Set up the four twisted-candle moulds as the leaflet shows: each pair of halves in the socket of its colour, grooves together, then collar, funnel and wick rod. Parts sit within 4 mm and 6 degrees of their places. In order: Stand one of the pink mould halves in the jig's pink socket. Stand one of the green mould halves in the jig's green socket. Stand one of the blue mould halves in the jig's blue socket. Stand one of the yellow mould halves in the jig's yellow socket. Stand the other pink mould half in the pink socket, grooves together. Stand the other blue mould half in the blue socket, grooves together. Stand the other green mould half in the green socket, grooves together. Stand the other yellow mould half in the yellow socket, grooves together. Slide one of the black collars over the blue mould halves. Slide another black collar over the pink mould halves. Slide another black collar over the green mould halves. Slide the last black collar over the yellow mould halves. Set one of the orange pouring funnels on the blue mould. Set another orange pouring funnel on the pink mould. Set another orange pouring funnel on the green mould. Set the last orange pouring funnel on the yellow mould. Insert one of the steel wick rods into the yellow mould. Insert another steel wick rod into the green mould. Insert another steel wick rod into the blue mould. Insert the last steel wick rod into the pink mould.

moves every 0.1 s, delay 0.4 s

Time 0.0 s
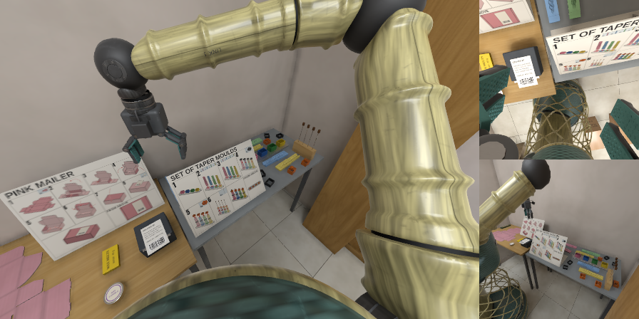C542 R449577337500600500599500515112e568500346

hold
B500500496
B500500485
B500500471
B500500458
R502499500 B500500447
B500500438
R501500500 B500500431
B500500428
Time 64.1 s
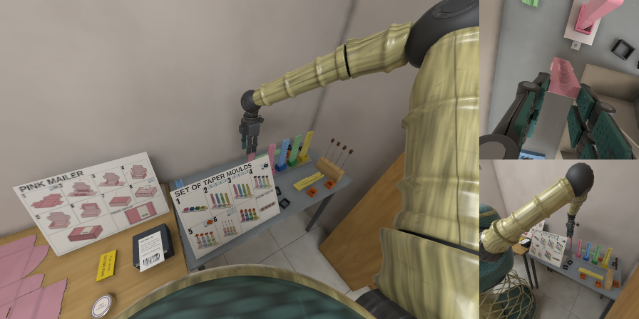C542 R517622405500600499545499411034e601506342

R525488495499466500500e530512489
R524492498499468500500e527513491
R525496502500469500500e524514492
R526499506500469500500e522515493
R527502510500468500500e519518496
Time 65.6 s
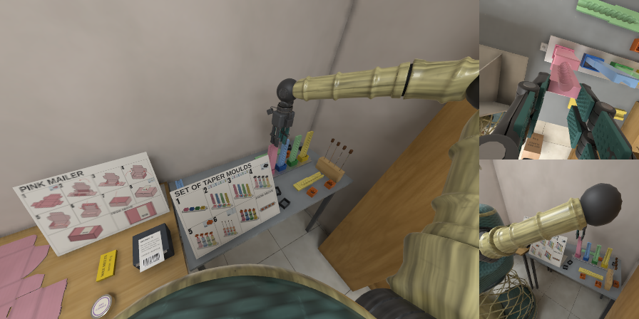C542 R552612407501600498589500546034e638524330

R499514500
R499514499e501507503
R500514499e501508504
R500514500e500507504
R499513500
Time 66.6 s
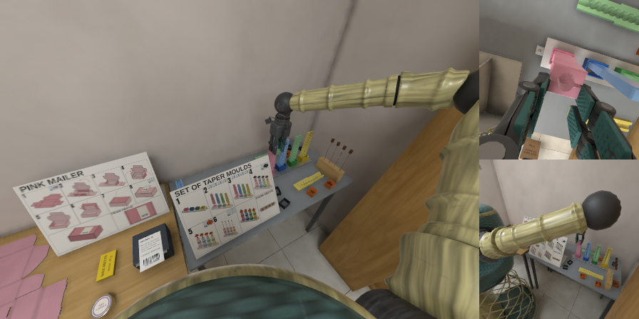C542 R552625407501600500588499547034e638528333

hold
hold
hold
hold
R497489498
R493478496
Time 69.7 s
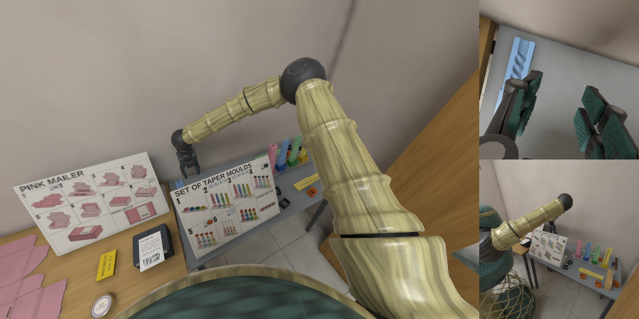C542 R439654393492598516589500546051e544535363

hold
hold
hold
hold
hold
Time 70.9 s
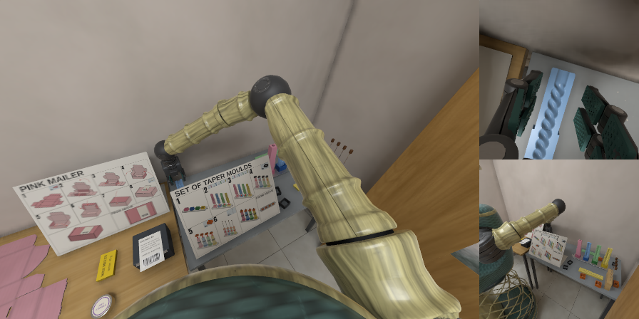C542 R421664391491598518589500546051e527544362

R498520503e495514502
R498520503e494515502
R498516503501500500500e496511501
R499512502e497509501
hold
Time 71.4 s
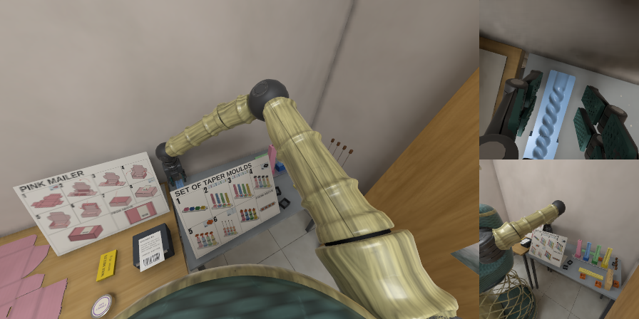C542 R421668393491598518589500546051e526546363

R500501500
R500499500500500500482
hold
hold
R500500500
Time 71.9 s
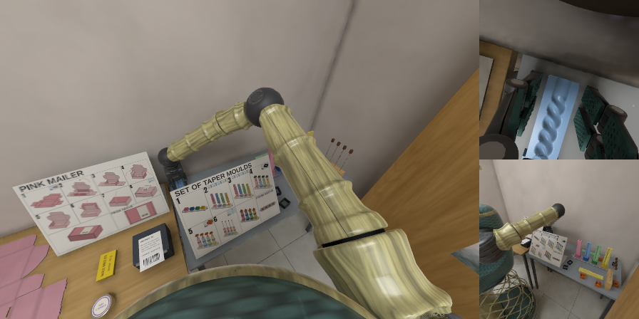C542 R420675394491598518589499546051e524552363

hold
R500500500500500500497
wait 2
R504500493
R508500485
R509500482
R508500483
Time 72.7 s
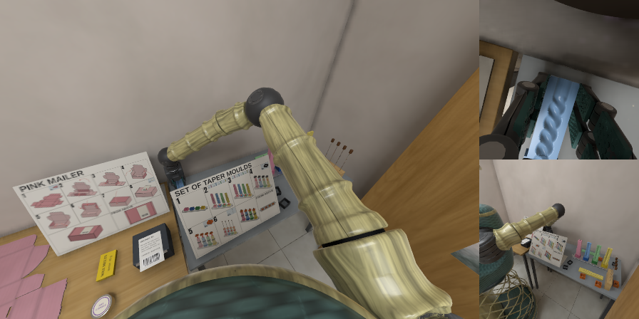C542 R420675394491598518589499546035e524552364

R505500490
hold
hold
R500500499500500500516
hold
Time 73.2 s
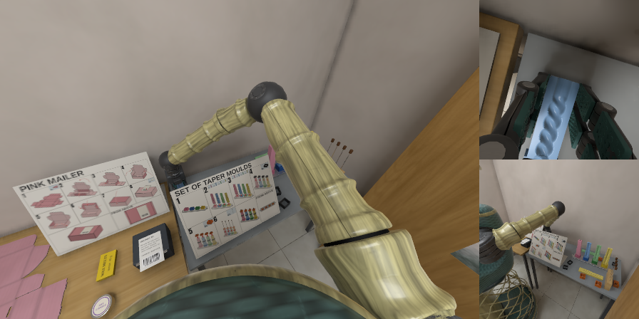C542 R423675388491598519589499546035e525547363

hold
hold
R499500502e502505502
R496500508
R493500514
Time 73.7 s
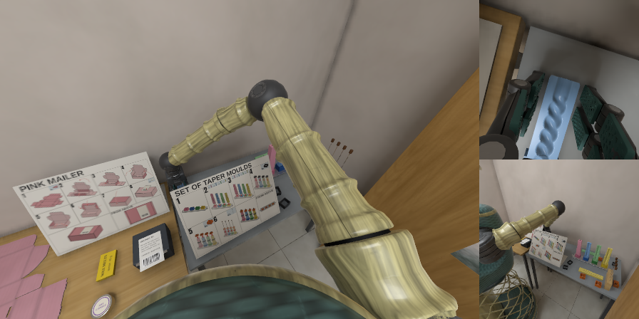C542 R424675386491598519589499546052e525546363

R491499516
R491500515
R495500510
hold
hold
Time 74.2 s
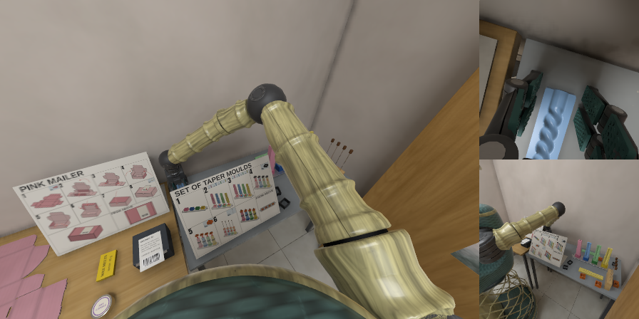C542 R423675389491598518589500546051e525549363

R500499500500500500483
hold
hold
hold
hold
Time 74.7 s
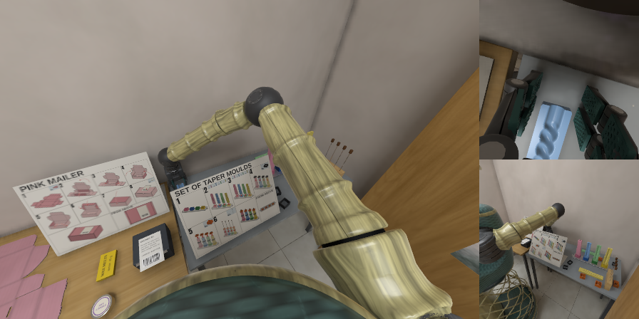C542 R420675394491598518589499546051e523551363

hold
R500488499e505494500
R500474499498500499500e508489500
R502459497494500497500e510486500
R503452493490500495500e510485499
R506449488487500493500e510487499
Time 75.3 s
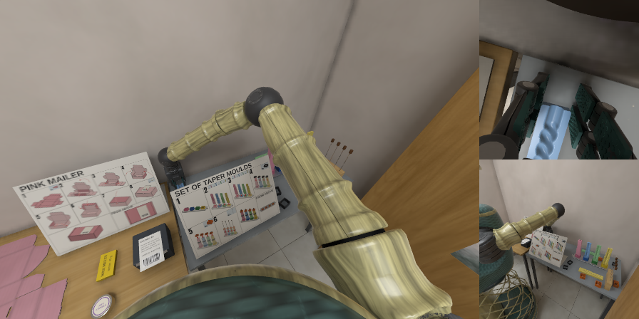C542 R420675394491598518589499546036e523551363

R509449481486500493500e510486499
R513453474490500495500e513478497
R516458468e519466493
R519465464508500504500e527453488
R519470462518500509500e529440480
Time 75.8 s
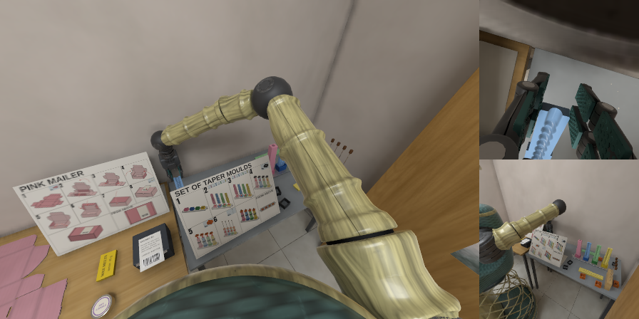C542 R422654391498600506589499546036e529544363

R521477460521500511500e522437473
R520484460519500510500e513443470
R518492464e508464479
R516498469499499499500e507486491
R513503477489500494500e509507505
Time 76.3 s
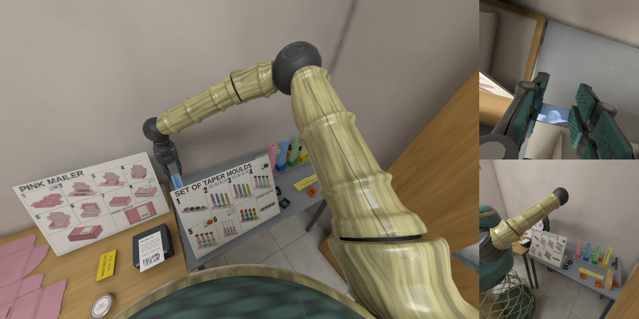C542 R431632374495599512589499546036e541521357

R510506481482500490500e508522516
R508507484480500490500e505528518
R506508487483500491500e502525515
R504506493490500495500
R501504498496500498500
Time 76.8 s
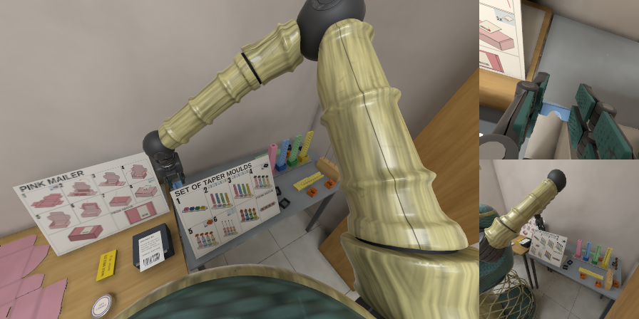C542 R440626356488597523589499546036e547505349

hold
hold
R499497501499500500494
R499492501
R500489500500500500494
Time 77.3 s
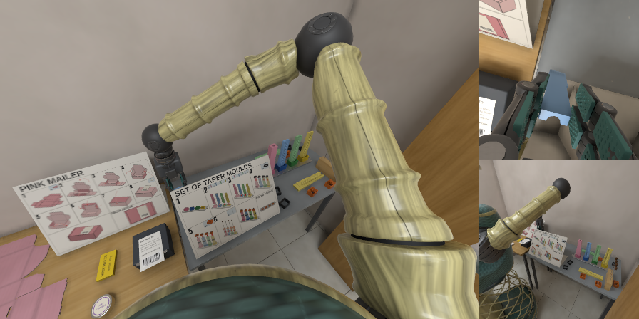C542 R443628350500600501589500546036e549513354

R500489500
R499493500
hold
hold
hold
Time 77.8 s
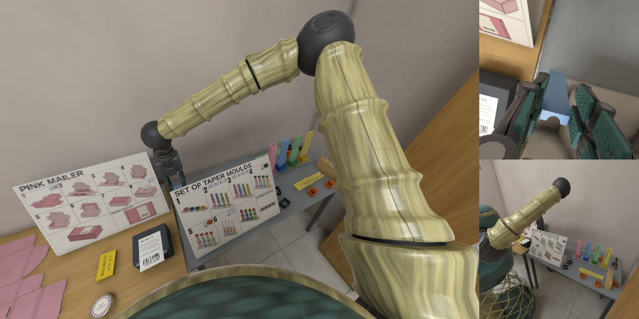C542 R443625350500600500589500546034e550512353

hold
hold
R510496506500495500500e513504503
R522492514500489500500e527506505
R535488522499482500500e542507505
R544485528500476500500e551508503
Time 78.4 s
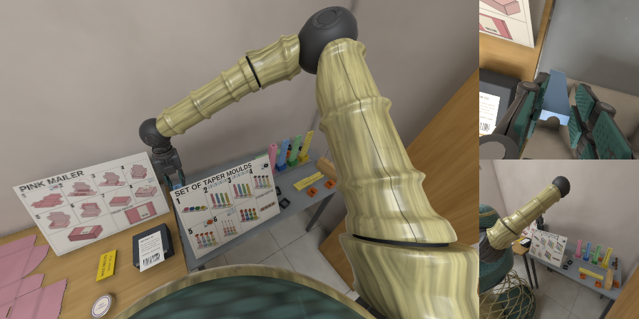C542 R443624350500600500589500546034e550511353

R547483530500471500500e556511501
R549483530500467499500e556513499
R550485530500465499500e555514497
R550485528500463500500e554515495
R550486526500462500500e552517493
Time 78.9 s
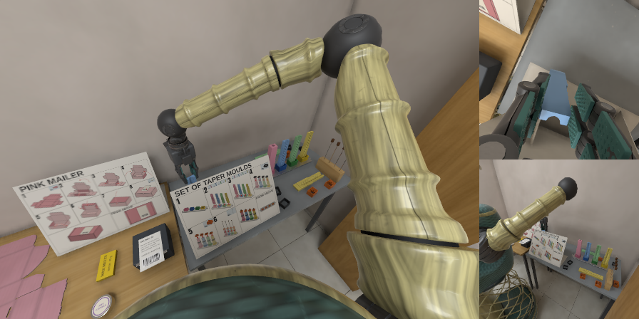C542 R454620358500600500577500564034e568514355

R550487524500462499500e549516490
R549489521500462499500e547515488
R549490520500462500500e545516487
R550492518500462500500e544517485
R550493516501462500500e543517483
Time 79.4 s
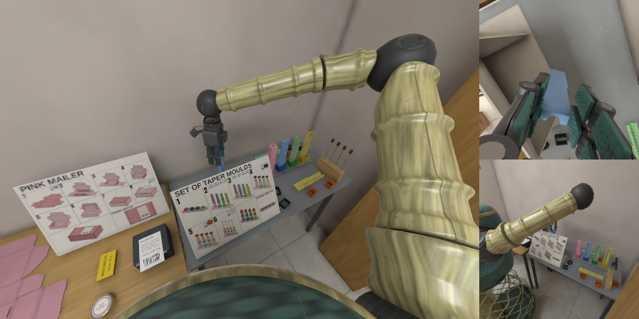C542 R481611374500600500522500598034e599523352

R550493515501462499500e539517483
R551494514500462499500e539517481
R552498514500461500500e538518479
R554499514500461500500e536518478
R556501516500462499500e534518478
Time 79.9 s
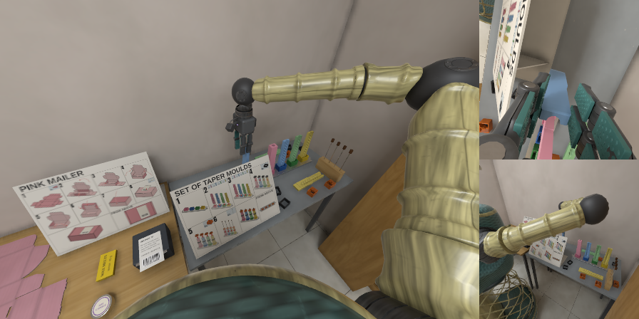C542 R512606386499600500445500584034e624532345

R555503518500463499500e531517478
R553506521500464500500e525516481
R551508526500466500500e521517484
R546511532500469499500e512514492
R539513537501472499500e504513500
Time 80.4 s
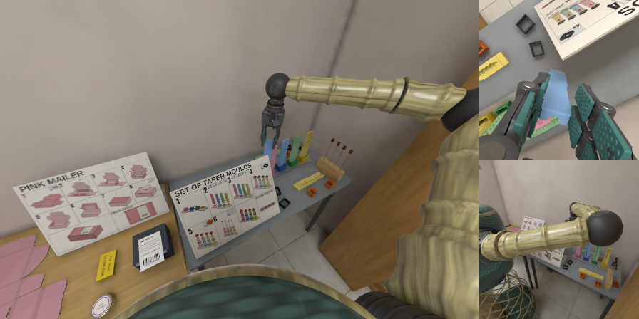C542 R541605394500600499403500526034e644542333

R526512534501479499500e499509504
R514509526501487500500
R505504514501493500500
hold
hold
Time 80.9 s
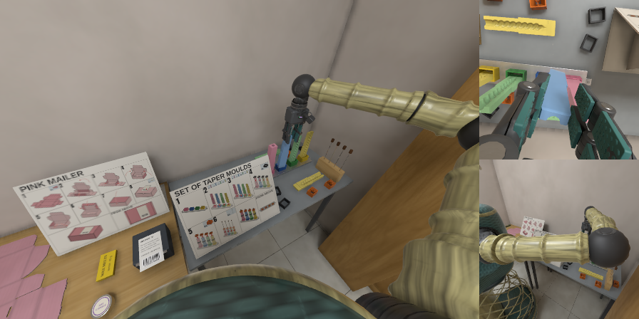C542 R568610410500600498406499465034e654551327

R498498500
R498500500
R497505501501500500500
R497510501
R498513501501500500500
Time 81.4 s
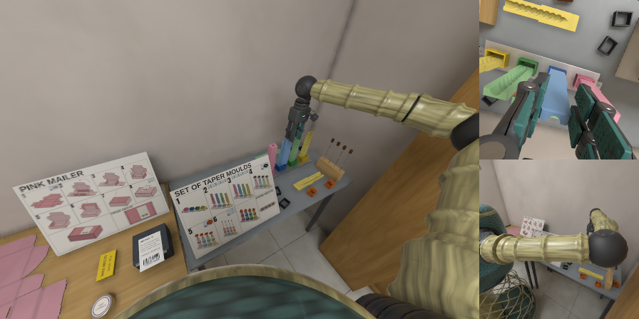C542 R572612417500600499412499453034e653552328

R499514500
R499514499
R499514499
R499514500
R499512501
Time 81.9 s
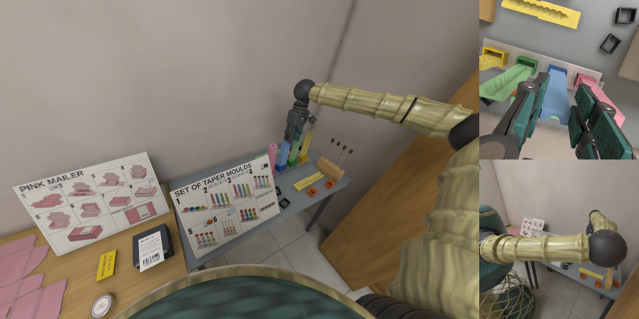C542 R571616418500600500412500453034e652553329

R500507500
hold
hold
hold
R499500500500500500517
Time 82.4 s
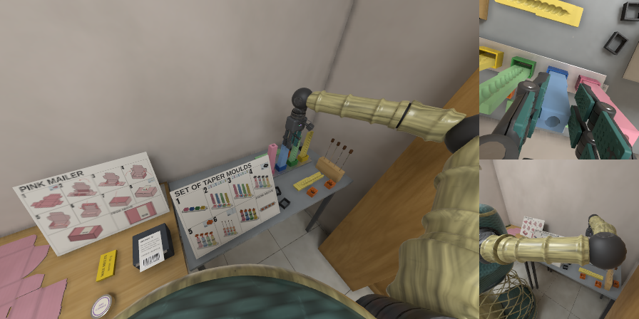C542 R571624418500600500412500453034e652555329

hold
hold
hold
hold
hold
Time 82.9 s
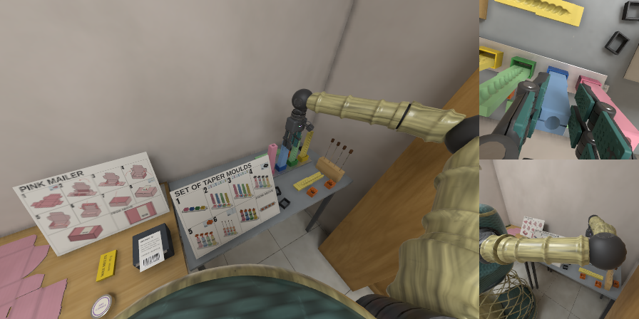C542 R571625418500600501412500453037e653555329

hold
hold
R499499499
hold
hold
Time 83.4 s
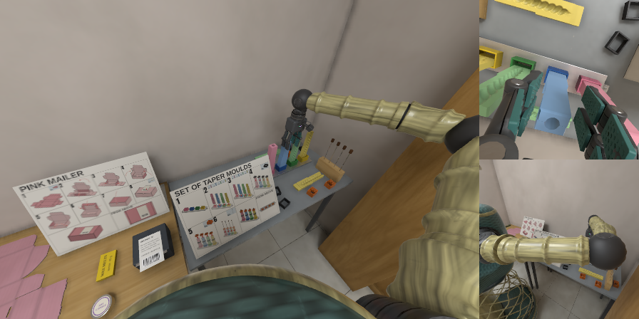C542 R571625418500600501412500453051e653555329

R499499500
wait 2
R497493501500506500500e499500501
R494485503500514500500e496496503
R490477506500524500500e492491506
R487473509500532499500e488487509
R485474511500536499500e485486511
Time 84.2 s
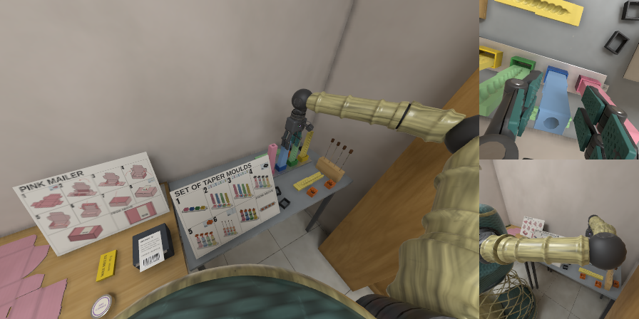C542 R571625418500600501412500453051e652555329

R484477513500537500500
R483482514500536500500
R483486514500535500500e481489513
R483491514500533500500e482493513
R483494514500532500500e482493512
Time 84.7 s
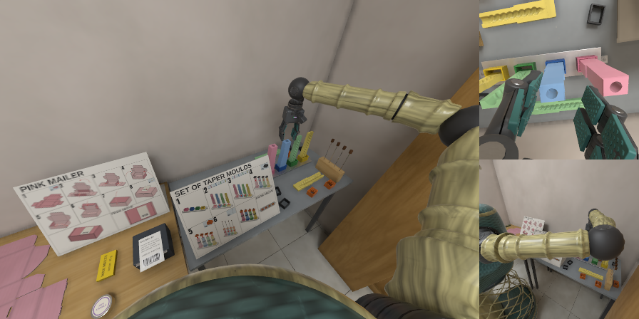C542 R566614422500600501400500500051e647550333

R484498514500532500500e482494512
R484501513501531500500e482495512
R484504512501531500500e483496511
R484506511500532500500e483498511
R485509511500534500500e483499511
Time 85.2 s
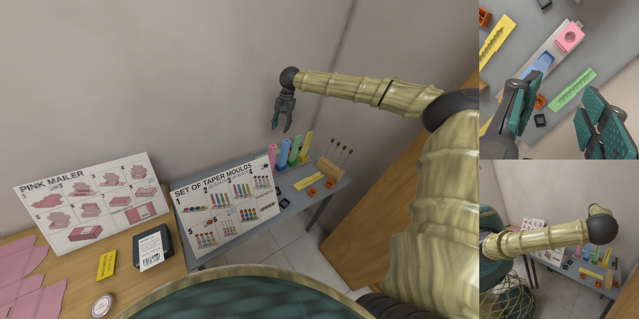C542 R557607430501600500421501561051e637544340

R485512510501535500500e484499510
R486515509501536500500e485499509
R487517508500538500500e485501509
R487518507500538500500e486503509
R488519506501538500500e488503508
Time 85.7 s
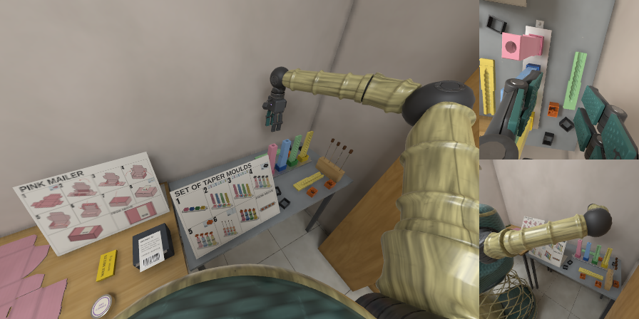C542 R548609437501600500471501596051e627542347

R489519505501537500500e489503507
R490519504500537500500e489503506
R491521503500538500500e490504506
R492522503501538500500e491502505
R493522503501538500500e491503505
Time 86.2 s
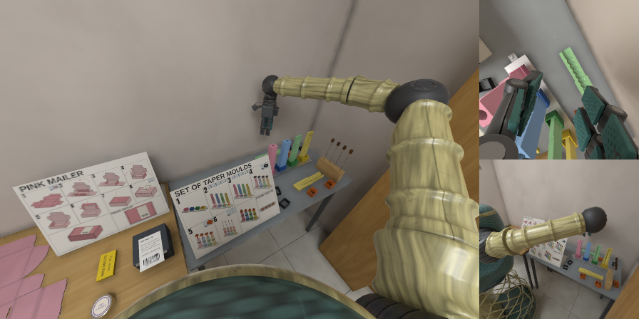C542 R541619441501600500541500591051e619543352

R493522502500538500500e491504505
R492523502500538501500e491506506
R493523502501537500500e491504505
R493525501501537500500e491505505
R493526500501538500500e491505505
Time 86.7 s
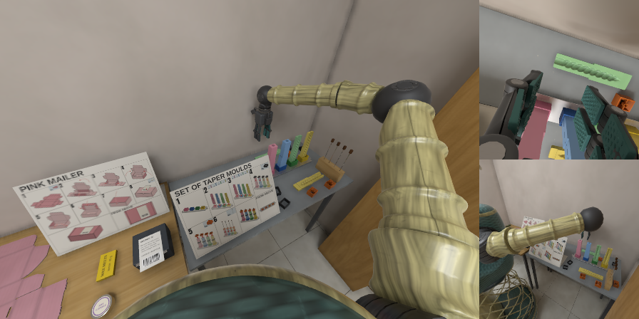C542 R537631443501600499591499541051e613545355

R494527500500538500500e490505505
R495528500500538500500e490506505
R494530500501537500500e490507505
R494532499501536500500e489511507
R495529499500530500500
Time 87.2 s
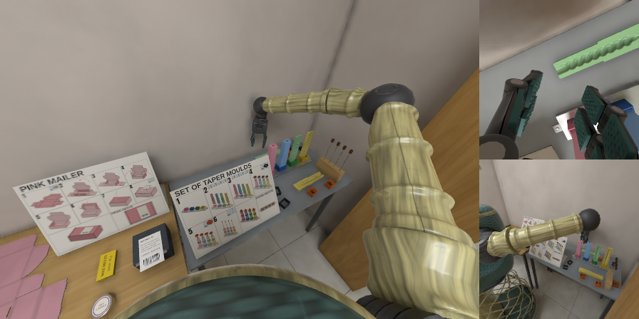C542 R533645444501600500595499470051e607548358

R497522500500522500500
R498512500501513500500
hold
hold
hold
